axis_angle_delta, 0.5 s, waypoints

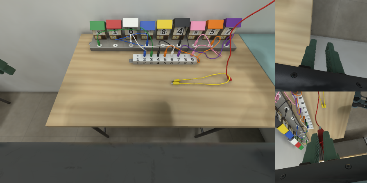R 552 -406 376, -5 51 -86, -100 -7 1, 10. L 436 391 183, 8 0 -100, 8 100 0, 20. Base. Head 0 60. Camera 212 0 445, 50 0 -87, 0 -100 0

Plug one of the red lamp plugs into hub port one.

right position: 0.0 1.7 6.4; rotation: 0.95 0.01 -0.30 18.9; gripper: 0.0
left position: 0.0 0.0 0.0
base: 0.0 0.0 0.0
head: -0.2 -0.1
